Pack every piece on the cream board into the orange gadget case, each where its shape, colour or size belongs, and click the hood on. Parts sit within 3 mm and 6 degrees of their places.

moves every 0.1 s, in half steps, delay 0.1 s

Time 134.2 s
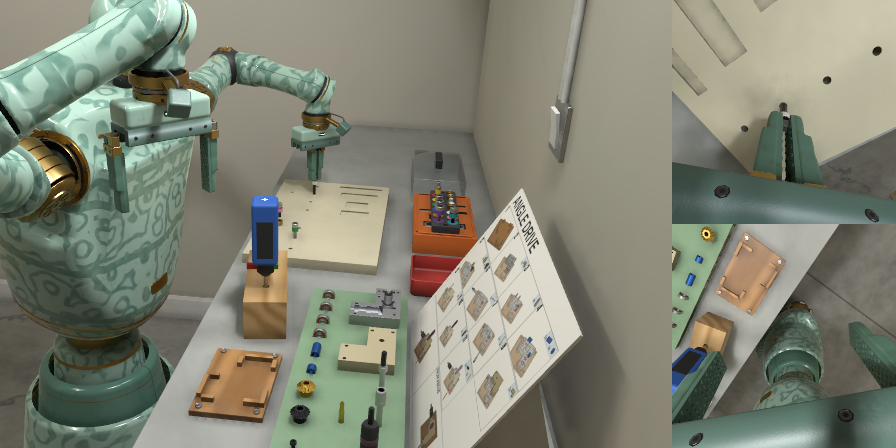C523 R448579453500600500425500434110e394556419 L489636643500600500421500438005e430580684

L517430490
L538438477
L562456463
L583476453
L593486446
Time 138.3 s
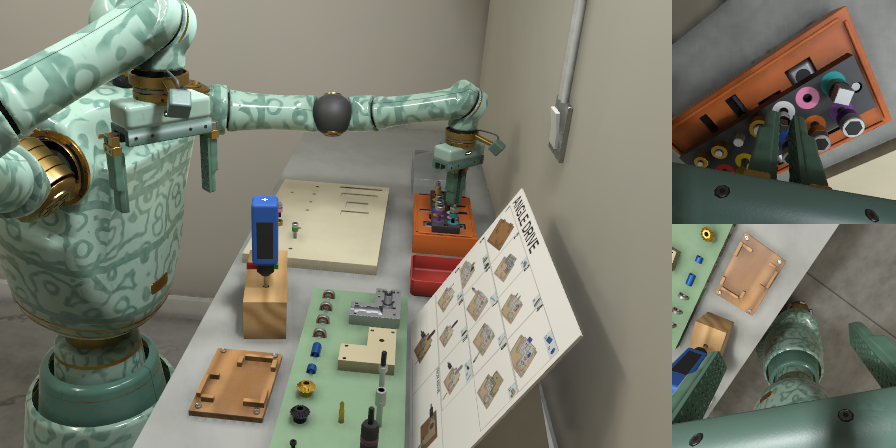C523 R448579453500600500425500434110e394556419 L566633599499600501423500436010e498591618

L498486500
L494472497
L477464488500502500500
L458462476500504500500
L437472462500506500500
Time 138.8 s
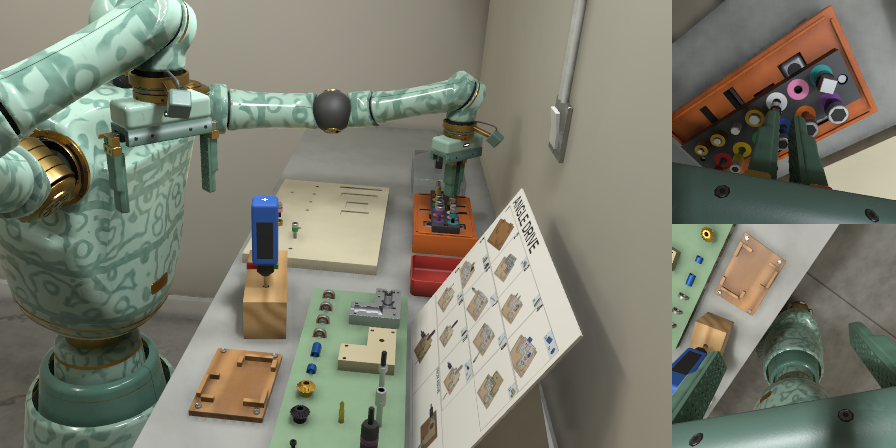C523 R448579453500600500425500434110e394556419 L562627596500600501422500437010e498590622

L420484453500508500518
L408492447500508502500
L405492445500508502500
L403492443500510502500
L401492441500510504500
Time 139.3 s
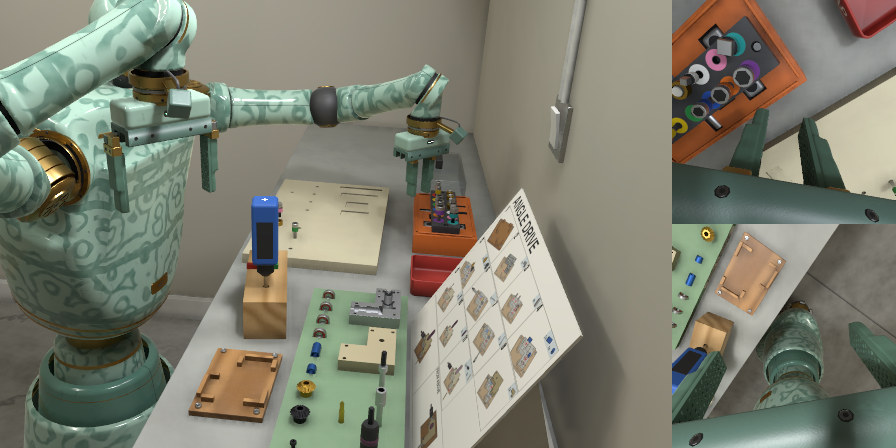C523 R448579453500600500425500434110e394556419 L540623582501600501418501443028e495590634

L401490441500508504500
L403490441500508502500e503490494
L405490443498510502500
L403492441498510502500
L403490441500510502500
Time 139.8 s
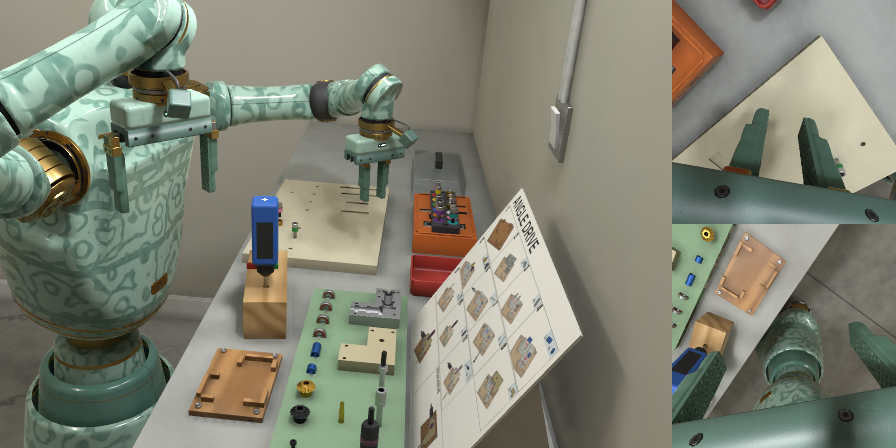C523 R448579453500600500425500434110e394556419 L518621568501600500414501449028e495587634

L403490441500508502500
L403490441500508502500
L405492441500510502500e511480445
L405490443500510502500e511484443
L409490445500508502500e509482441
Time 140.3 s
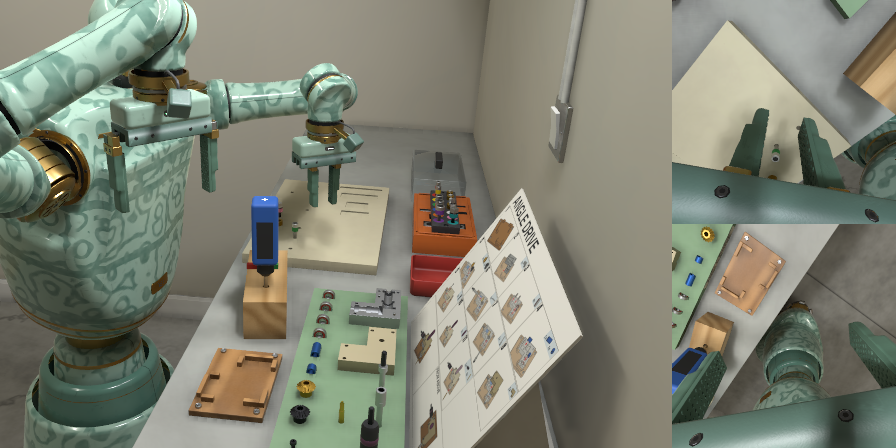C523 R448579453500600500425500434110e394556419 L492619551500600500410501457028e498580621

L422492453500508500500
L437494460
L456496472498504502500
L471496483
hold
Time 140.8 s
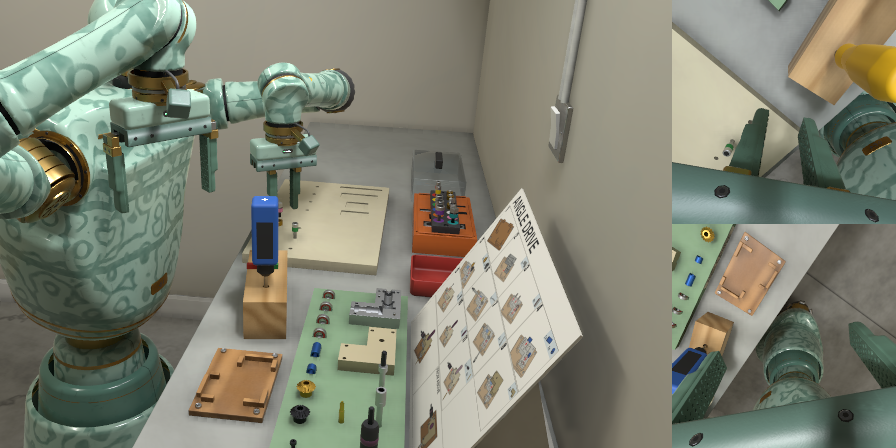C523 R448579453500600500425500434110e394556419 L478617542500600500408500461028e499576610

L494498499
L498500500
hold
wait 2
B499501499
B498506496
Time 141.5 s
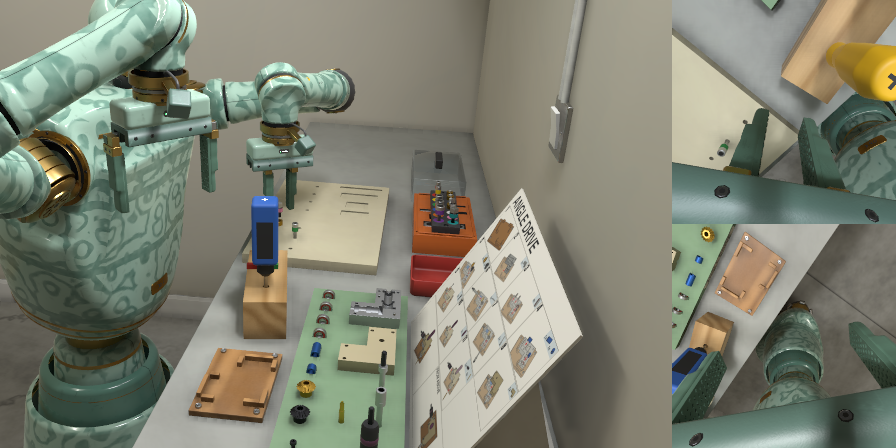C523 R448579453500600500425500434110e394557419 L477617542500600500408500461028e499576609

B495513491
B492521485
B489527480
B487533475
B485539470
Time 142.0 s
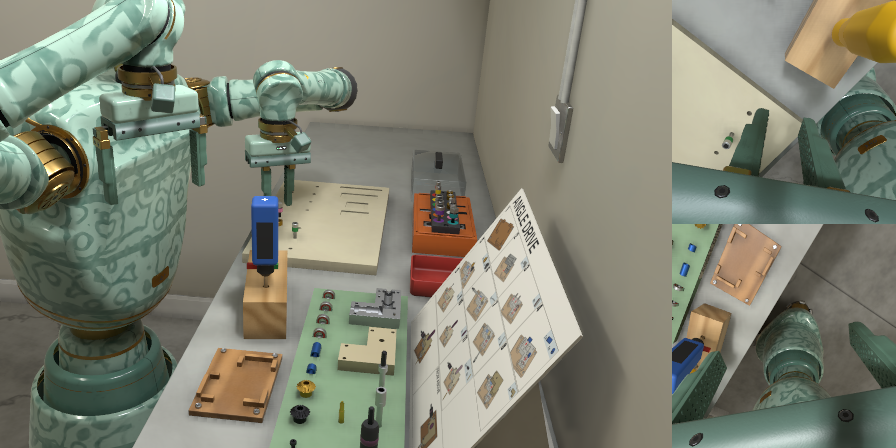C523 R441579461500600500421500438110e385557431 L475617548500600500406500466028e501576614

B483545466
B482549464
B481553461
B480555459
B479557458
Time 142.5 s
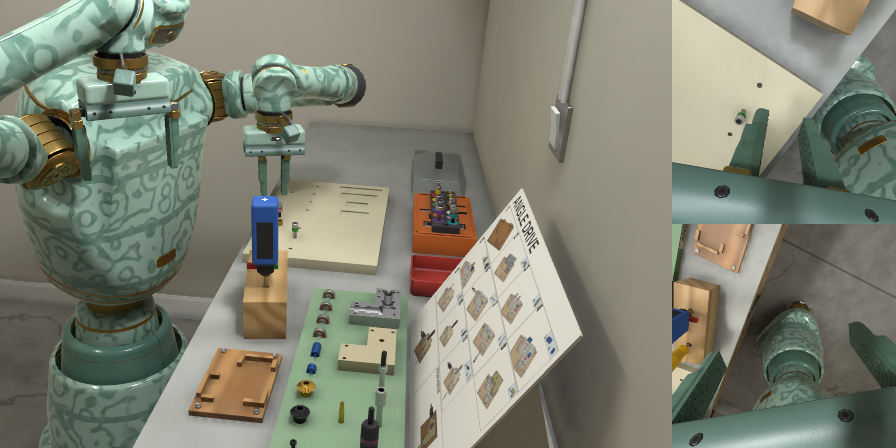C523 R428579479500600500415500448110e371557452 L472617561500600500402500478028e505576623

B478558458
B478558457
B479556458
B480555459
B481551462
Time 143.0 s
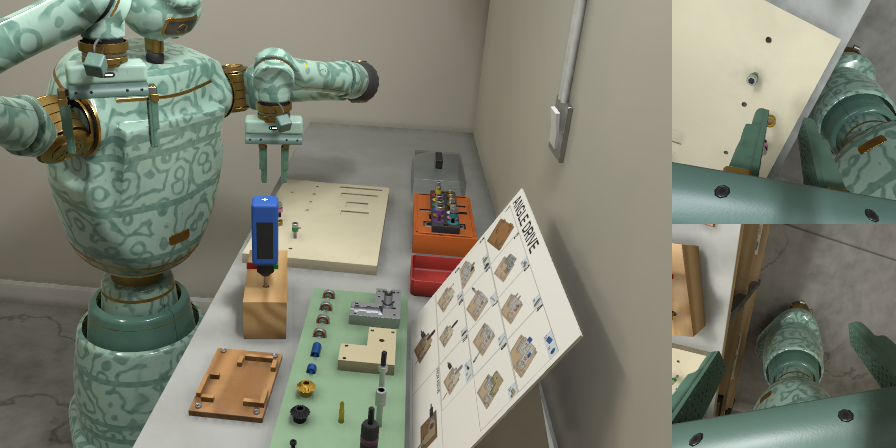C523 R415579504500600500408500462110e354557486 L471617579500600500400500493028e513576635

B482548465
B484543469
B486537472
B488531477
B490525482
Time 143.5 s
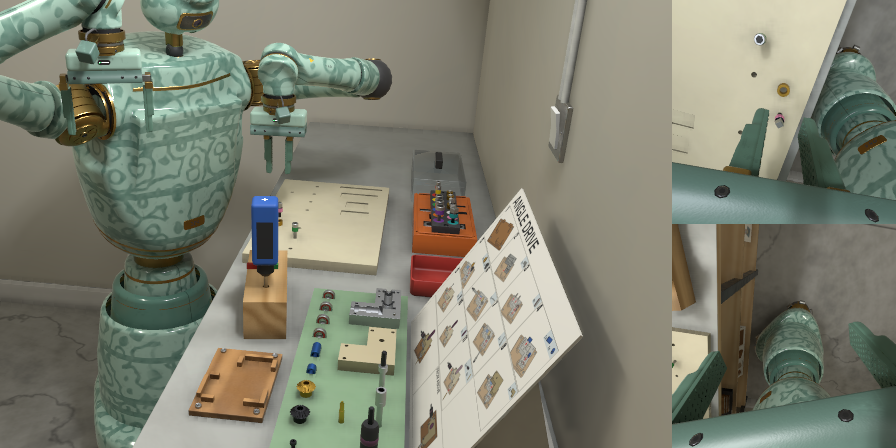C523 R407579526500600500404500473110e344557519 L472617593500600500400500506028e521576644

B493518487
B496511492
hold
hold
hold
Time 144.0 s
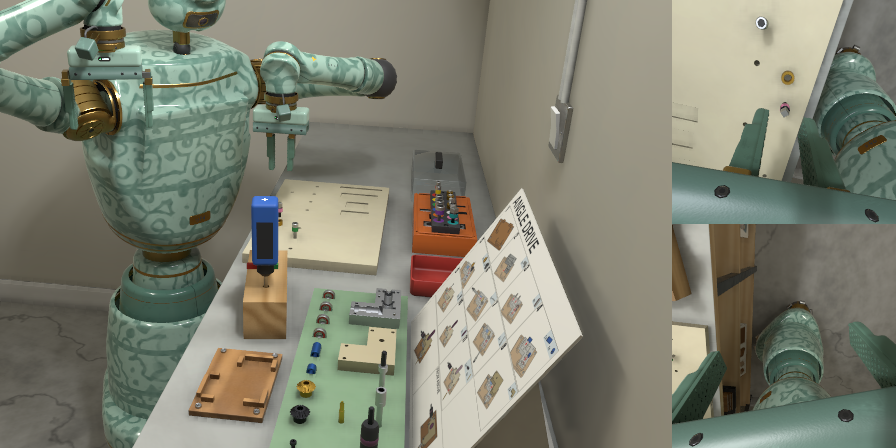C523 R406579531500600500403500476110e342557526 L473617596500600500400500508028e523576646

hold
L500504502
L498508500
L498510500
L498510500
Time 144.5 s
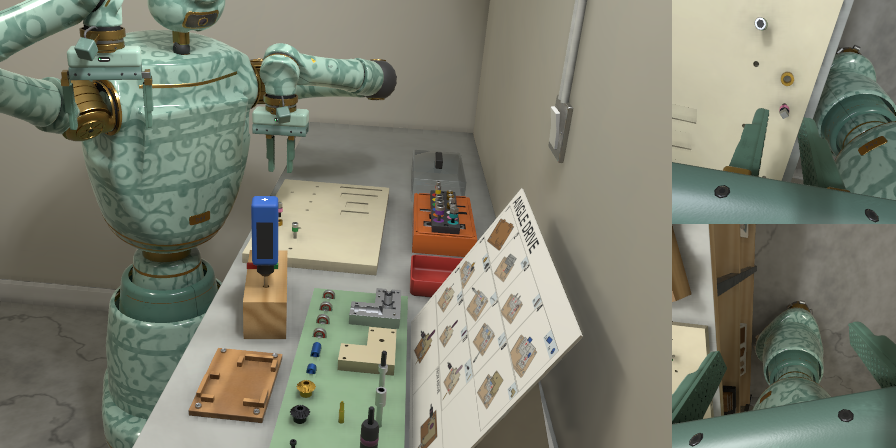C523 R406579531500600500403500476110e342557526 L473619596500600500400500508028e523577646

L498512500
L498512500
L498512500
L498512500
L498510500
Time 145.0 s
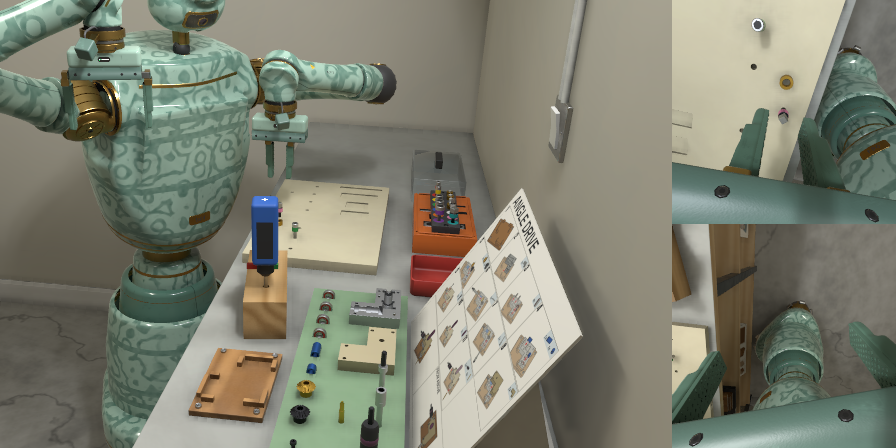C523 R406579531500600500403500476110e342557526 L472622596500600500400500508028e523579645

L500512500
L498524500
L498538498
L496550496500502502500e499548494
L496554496e498554496
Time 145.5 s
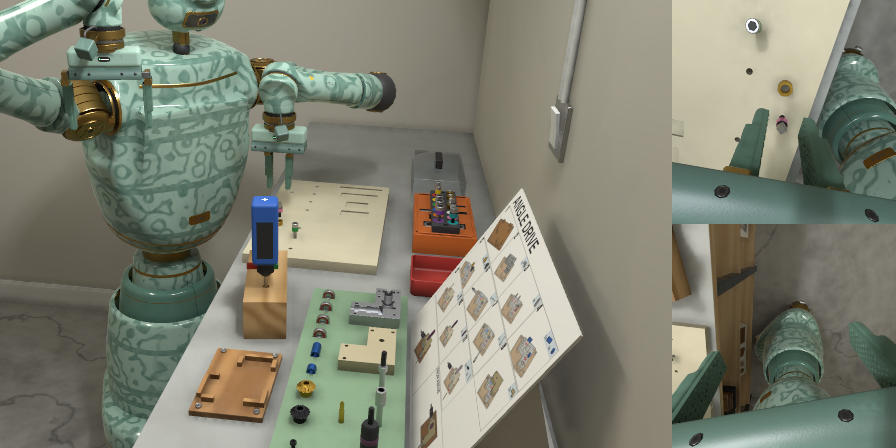C523 R406579531500600500403500476110e342557526 L472630595499600500400499509028e523586644

L498542498e496542496
L498526500500500500500
L498512500
L498506500
L500502500
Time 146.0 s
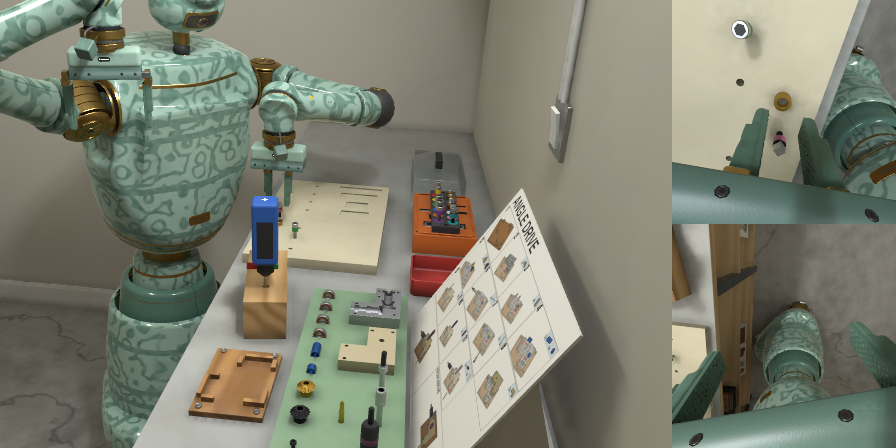C523 R406579531500600500403500476110e342557526 L471637594499600500400499509028e523593644

hold
hold
hold
L500510500500500498500
L500522498
L500536496
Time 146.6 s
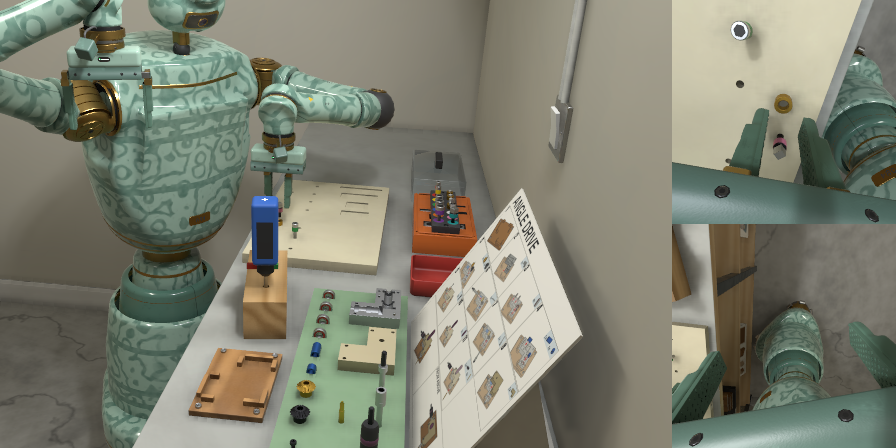C523 R406579531500600500403500476110e342557526 L472639594500600501400500509028e523594644

L500544498
L500538500
L500526502
L500512500e496518502
L500506500
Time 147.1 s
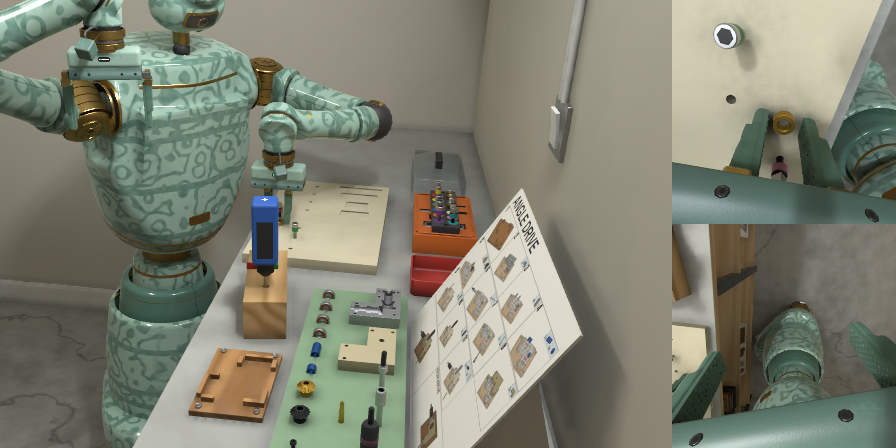C523 R406579531500600500403500476110e342557526 L472648594500600501400500509028e522601644

hold
hold
hold
L500498502500500500472
hold
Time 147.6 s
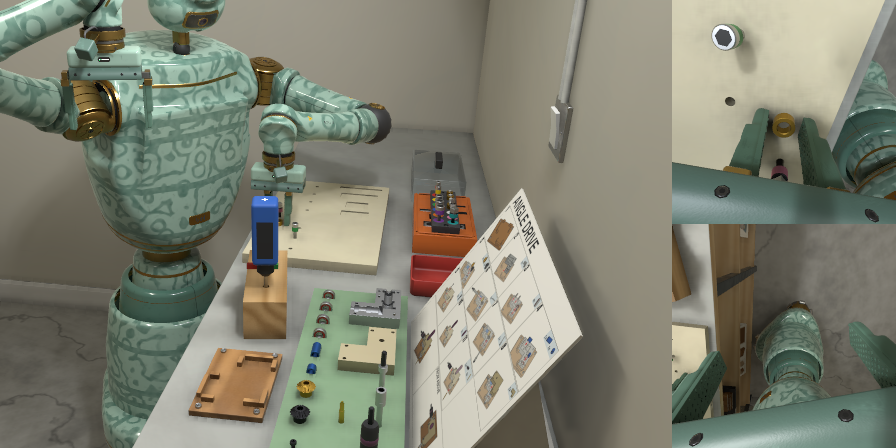C523 R406579531500600500403500476110e342557526 L472648594500600501400500509018e522602645

hold
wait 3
L500486500
L498468500
L498444502
L502428504
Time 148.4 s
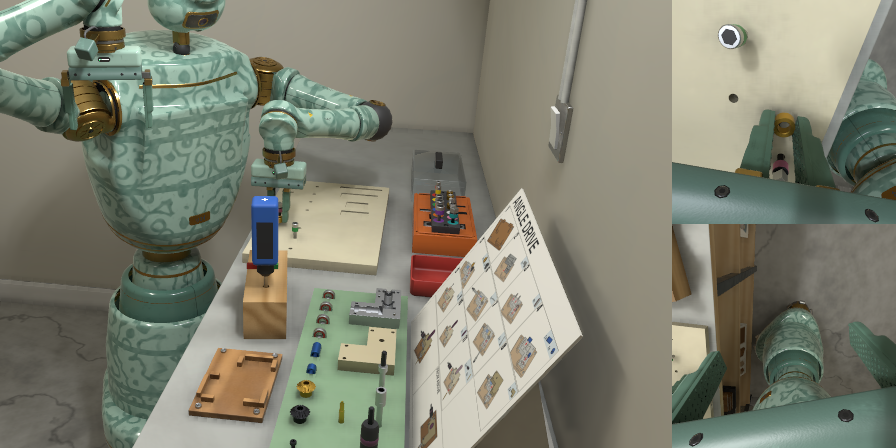C523 R406579531500600500403500476110e342557526 L472645594500600500400500509017e522599644

L520428506e509444511
L539442510502498500500e516462528
L567464514500496500500
L587482518500494500500
L603488519500492500500
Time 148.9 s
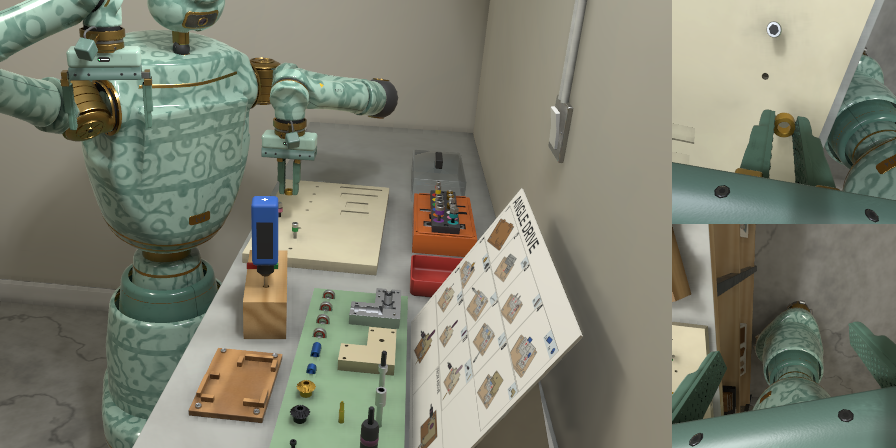C523 R406579531500600500403500476110e342557526 L482629596499600500400499507017e527588653

L609490520500492500500
L613490520500492498500e516510566
L613490520500494498500e511512557
L613490520500494498500e508508549
L613490520500492498500e506504543
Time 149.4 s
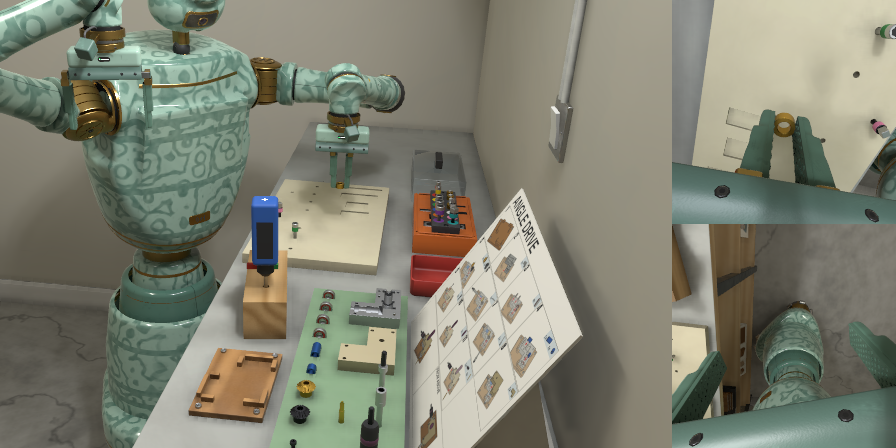C523 R406579531500600500403500476110e342556526 L511627602499600500400499501017e531589670

L613490520500492498500e505504537
L611488520500494498500e502502524
L613488520500494498500e501502516
L611490520500492498500e499502506
L611490520500492498500e500502498
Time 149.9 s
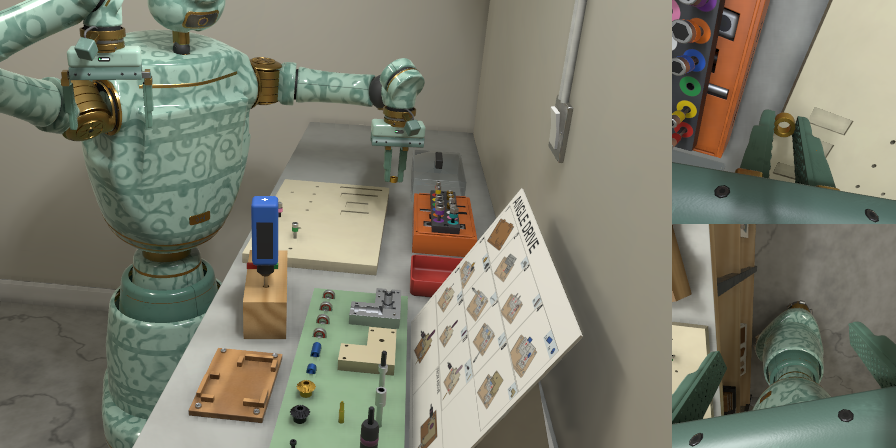C523 R406579531500600500403500476110e342556526 L537625607499600501400499495017e532590675

L609490518500492498500
L597496517500494498500
L581504513498496498500
L553528509
L530548503500498498500
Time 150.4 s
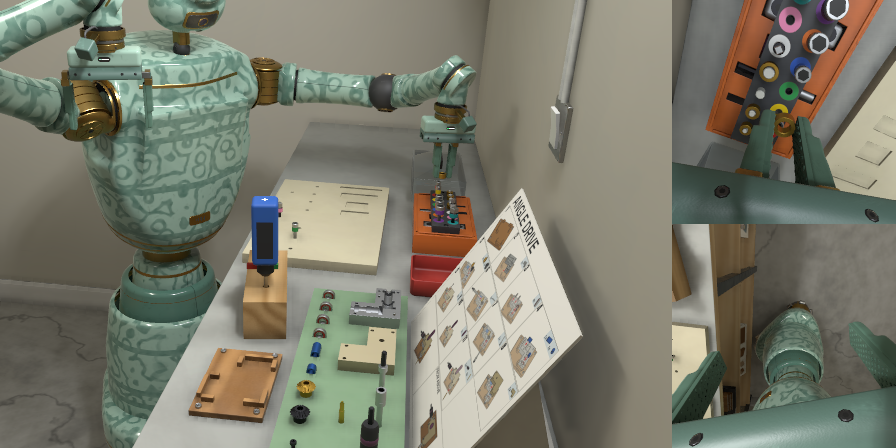C523 R406579531500600500403500476110e342557526 L565624613498600500401498489017e531591672

L512548499
L502532498
L498516500
L498508502
hold
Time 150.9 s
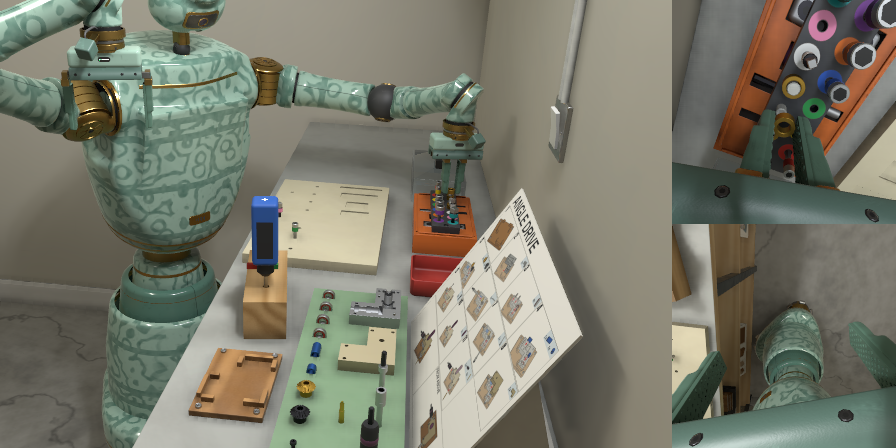C523 R406579531500600500403500476110e342557526 L567633613499600501401499489017e531596672

L500500500
hold
hold
L500502500500500498500
L502506498
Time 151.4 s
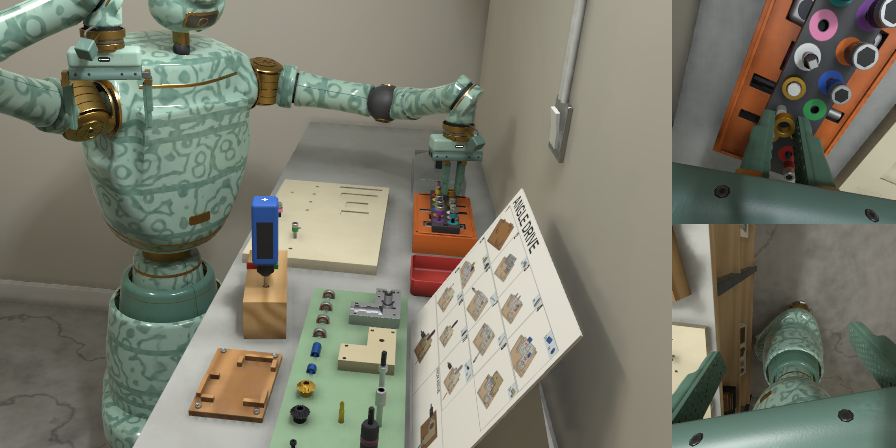C523 R406579531500600500403500476110e342557526 L567634613499600501401499489017e531597672

L502508498
L502508498
L502508500
L500510500
L498514500
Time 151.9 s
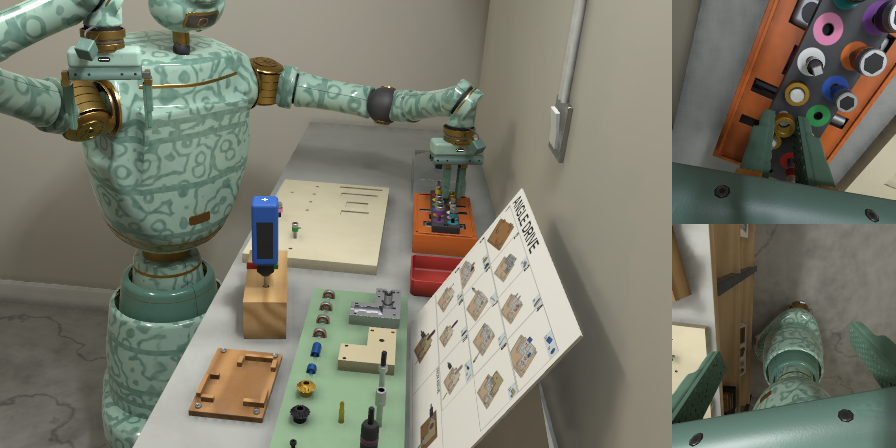C523 R406579531500600500403500476110e342557526 L568636612500600501401500488017e531598671

L498516500
L500510502
L500506502
hold
hold
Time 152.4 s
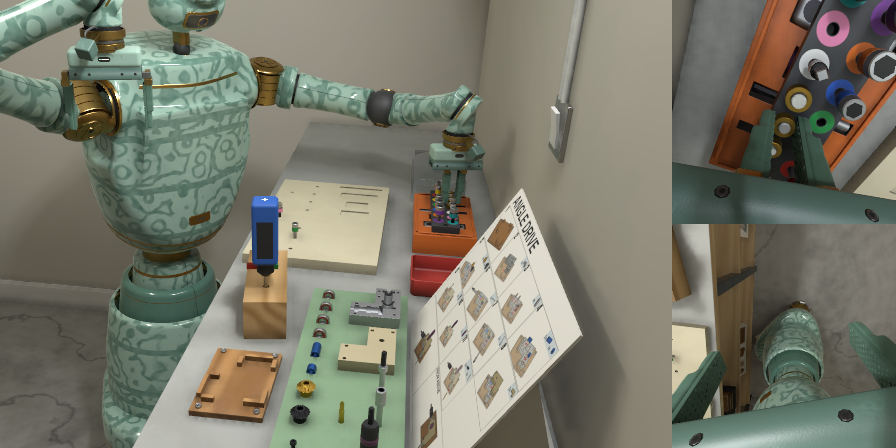C523 R406579531500600500403500476110e342557526 L568639612500600501401500489017e530600672

hold
L498500500500500500510
L498500500500500500505
hold
L500498502
L500490502
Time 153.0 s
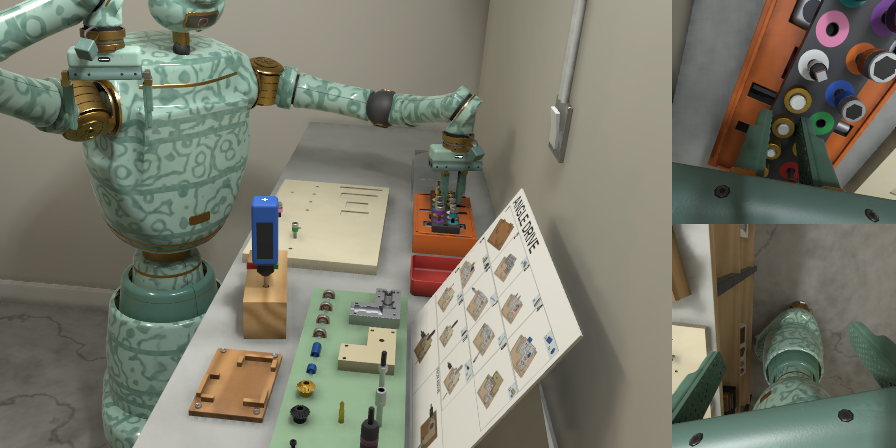C523 R406579531500600500403500476110e342557526 L568639612500600501401500489022e530600672

L500478502
L498462500
L494444499
L476444494500502500500
L455462486500504500500
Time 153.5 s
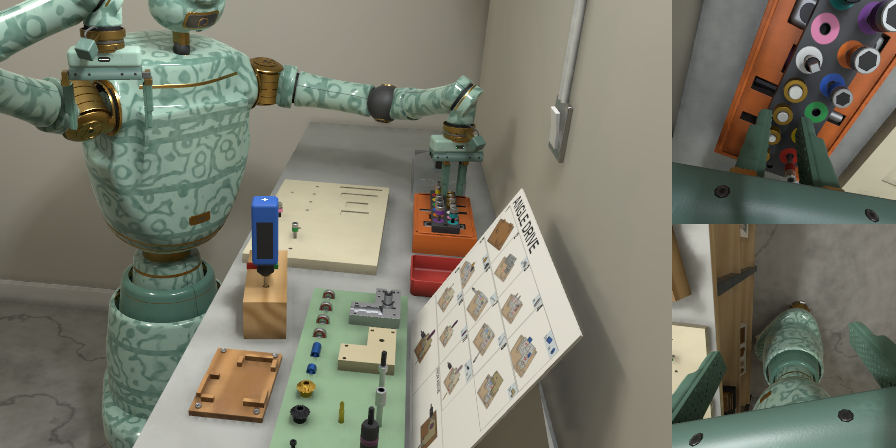C523 R406579531500600500403500476110e342557526 L567630612500600501401500489022e531593671

L432482476500504500500
L415496468500506500500e500502498
L403504463500508502500
L397506460500508502500
L397504460500508502500
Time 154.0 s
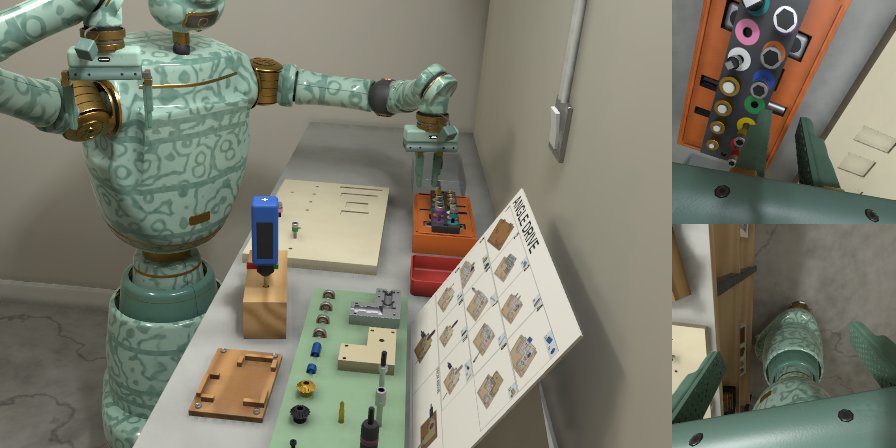C523 R406579531500600500403500476110e342557526 L547627604500600500400500494022e531593671

L395506460500508502500
L395506460500508502500e493500461
L393506460500508502500e490500455
L395504460500508502500e489498449
L395504460500508500500e485496444
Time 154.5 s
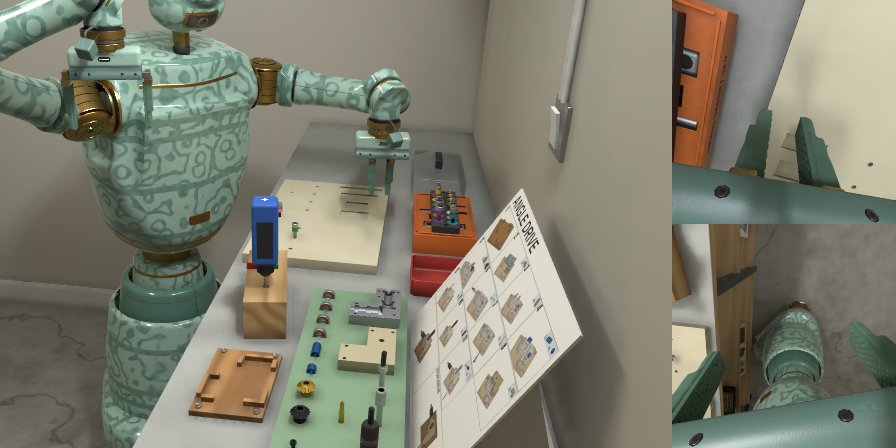C523 R406579531500600500403500476110e342556526 L521629593500600500400500501022e529592661

L395506460500508500500e481498440
L395504460500508502500e478496438
L399504463500506502500e474498435
L405504465500506502500
L419510468500506502500
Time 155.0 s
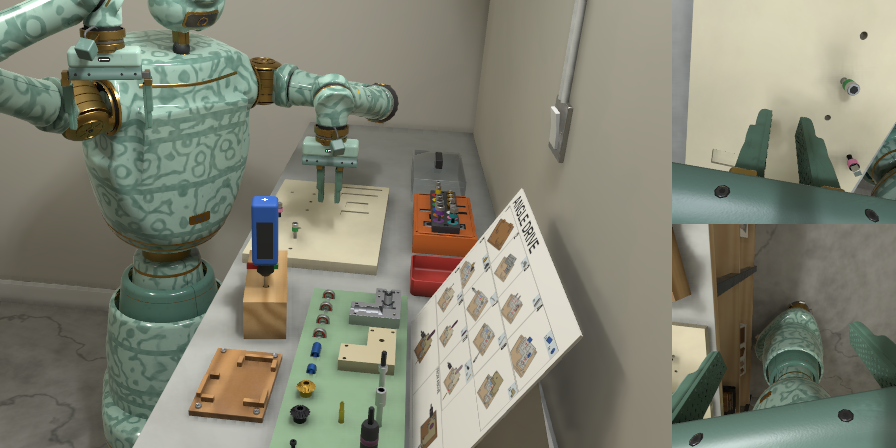C523 R406579531500600500403500476110e342556526 L494630583500600501400500507022e523591644

L436522476500506500500
L457528484
L477528492
L492520497498500502500
L498512500
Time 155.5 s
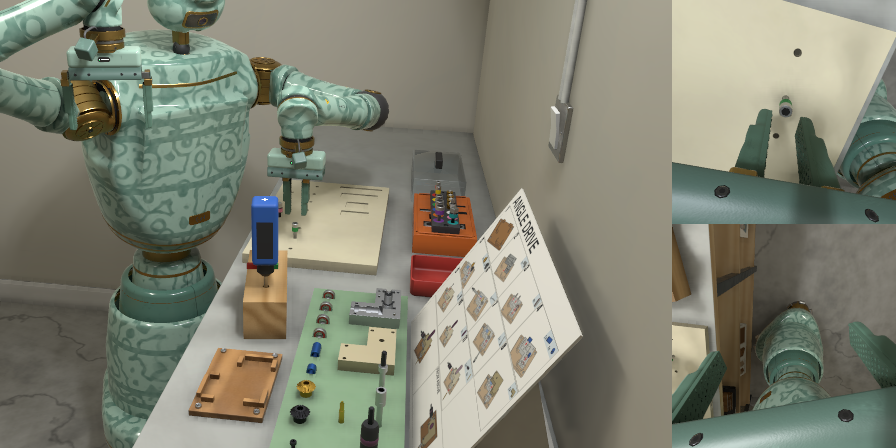C523 R406579531500600500403500476110e342556526 L482636578500600501401500510022e519594638

L500504502
hold
hold
hold
L500512500
L502524500
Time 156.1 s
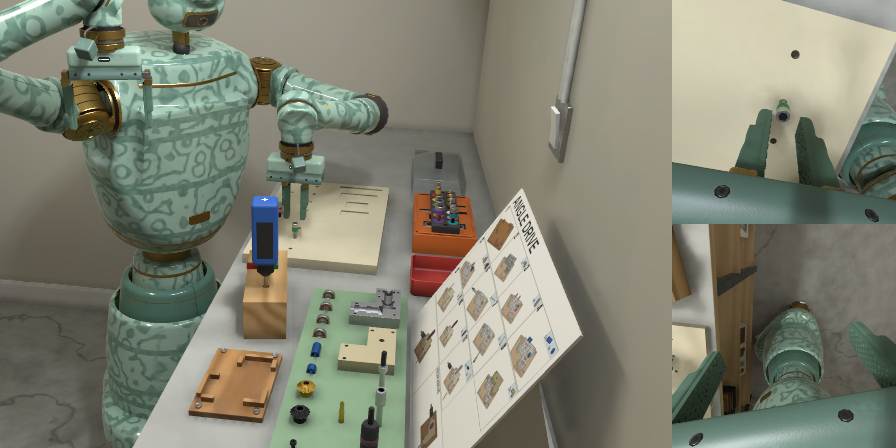C523 R406579531500600500403500476110e342556526 L482637578499600500401499510022e519595638

L502530500e496530500
L500526500e496526500
L498516502e496516500
L500506500500500498500e498506500
L500502500
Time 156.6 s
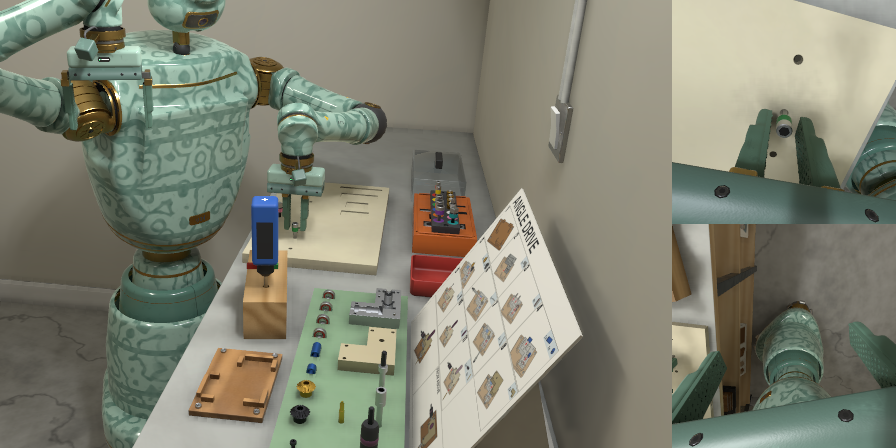C523 R406579531500600500403500476110e342556526 L482643578500600500401500510022e519601638

hold
hold
L498498502500500500477
hold
hold
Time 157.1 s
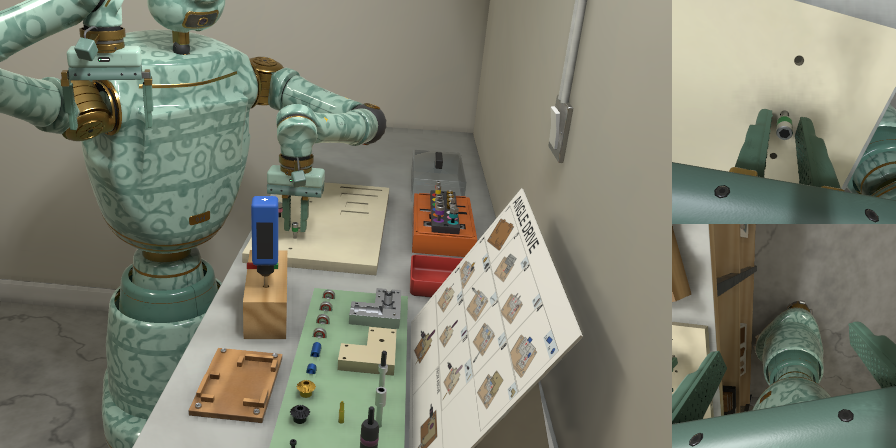C523 R406579531500600500403500476110e342556526 L482644578500600501401500510012e518601638

hold
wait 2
L500492502
L500480502
L500468500
L500458500
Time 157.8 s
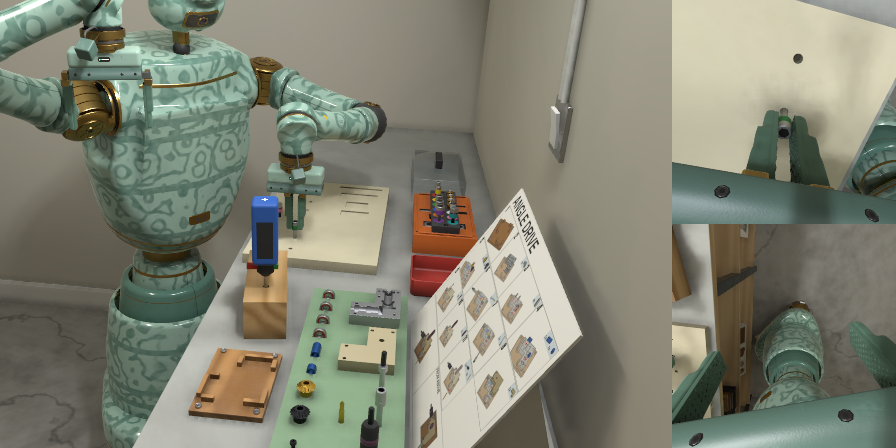C523 R406579531500600500403500476110e342556526 L482641578500600501401500510011e519598638

L510440505
L525426512
L552436523e521460532
L577458533
L595478539
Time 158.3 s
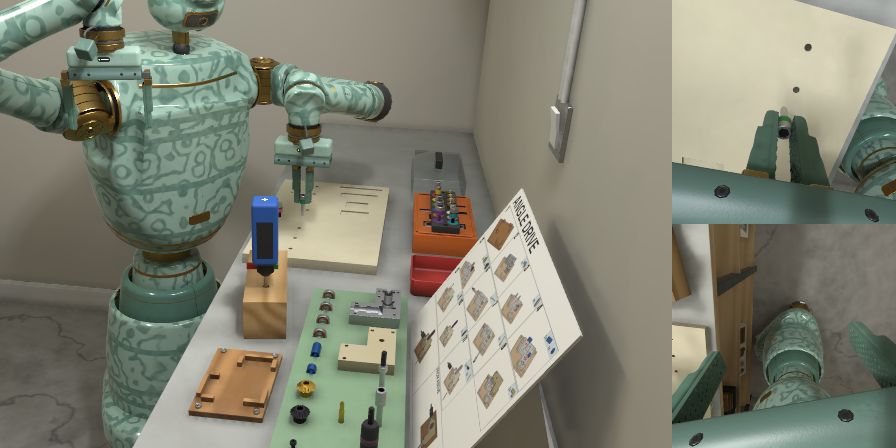C523 R406579531500600500403500476110e342557526 L490626581500600500401500510011e523587644

L605486542
L606488544e526506567
L606490544e521510560
L607490542e515508556
L607490542
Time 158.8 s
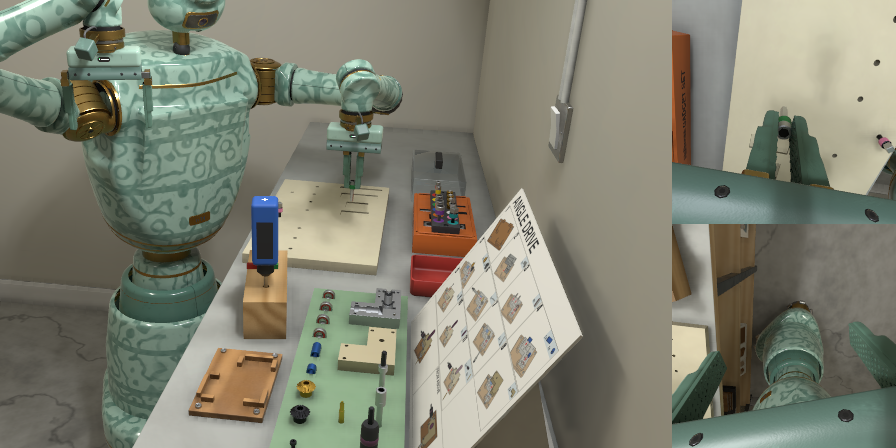C523 R406579531500600500403500476110e342557526 L517623592500600501401499510011e529588661

L608488544e510490547
L606490544500498498500e508490543
L607490542
L605490542
L593494537
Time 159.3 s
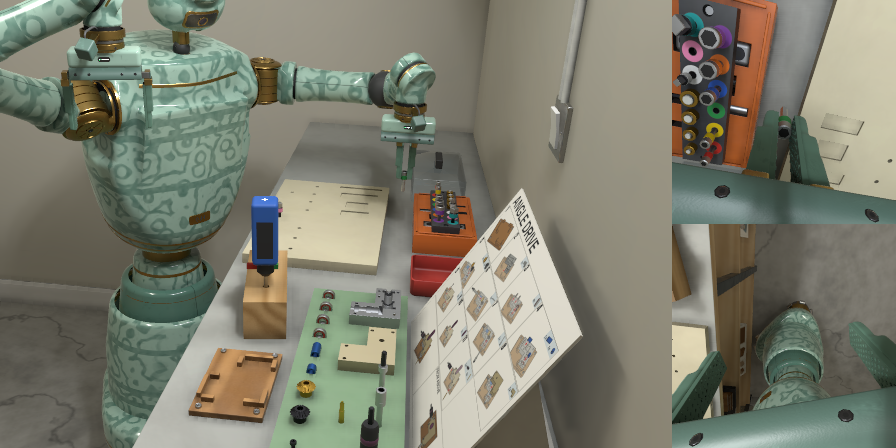C523 R406579531500600500403500476110e342557526 L545621603500600501400499509011e531587671

L577502531
L552526521
L531546511
L512548503
L502534500
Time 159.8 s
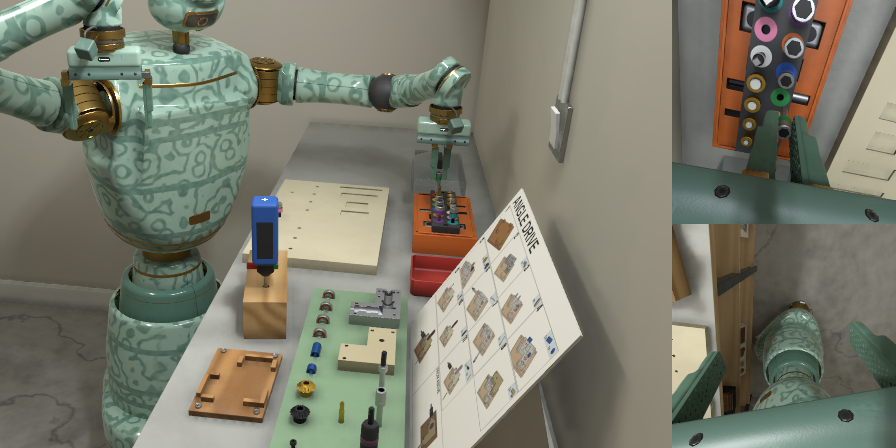C523 R406579531500600500403500476110e342557526 L560627610500600501400500509011e531592672

L498518500
L498508500
hold
hold
hold
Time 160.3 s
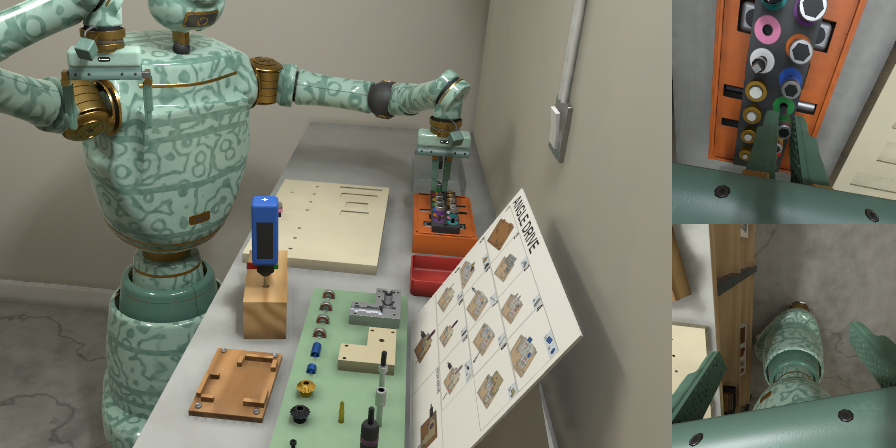C523 R406579531500600500403500476110e342556526 L560630610500600501400500509011e531594672

L500504502498500500500
L500508500
L500508500
L500508500
L500512502e498516500
L500516502
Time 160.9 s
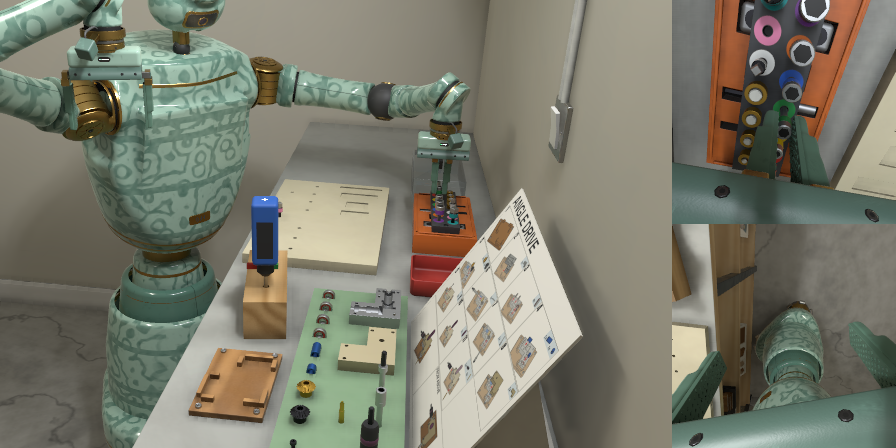C523 R406579531500600500403500476110e342556526 L560633610500600500400500509011e531597673

L498512500
L498506500
hold
hold
hold
